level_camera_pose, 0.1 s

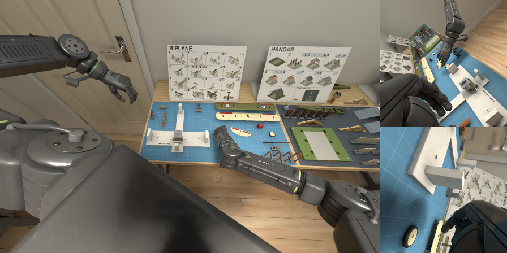R 171 578 343, 57 60 56, -70 -1 71, 30, tips 13 10 105, 13 69 105, 5 37 62, -9 34 55, -18 33 50. L -243 386 379, 0 100 -1, -100 0 4, 20, tips 13 -23 105, 20 -55 105, 6 -56 106, -8 -34 55, -18 -33 50. Base. Head 32 56. Camera 1430, 0 83 55, 100 0 0
R543645336557560556430499571030t500500500i500500500m500500500r500500500l500500500 L439596345500600499400500504020t500500500i500500500m500500500r500500500l500500500 B500500500 E500500

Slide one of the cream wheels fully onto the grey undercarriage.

Rl501500500 L439596345500600499400500505020i500499500m501500500l501500500
